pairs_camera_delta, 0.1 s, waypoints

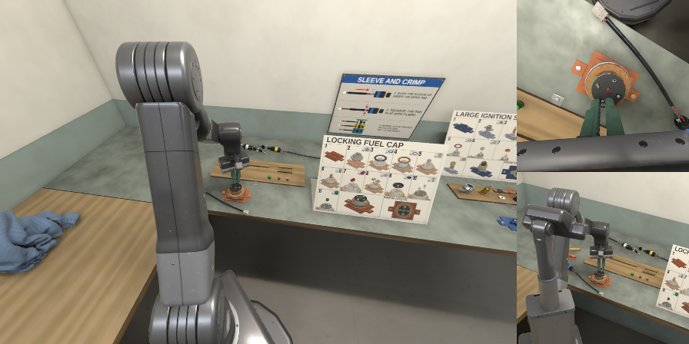R -93 33 820, 0 74 67, -92 27 -30, 8. Camera 643, 0 -75 -67

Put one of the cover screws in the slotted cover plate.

position x=+0 y=+3 z=+2 rotation rx=+0.0 ry=+0.2 rz=+0.1 grip=-8
